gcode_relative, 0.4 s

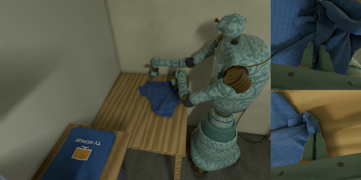R 624 -240 33, 27 14 -95, 4 -99 -13, 4. L 379 -139 45, 14 -27 -95, -93 -36 -4, 13. Base. Camera 322 1033 1042, 27 -71 -64, -96 -26 -12

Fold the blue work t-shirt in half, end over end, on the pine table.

T1 G91 G1 X0.0 Y0.0 Z0.0 A0.0 B0.0 C0.0 S0.0
T2 G91 G1 X0.0 Y0.0 Z0.0 A0.0 B0.0 C0.0 S8.5
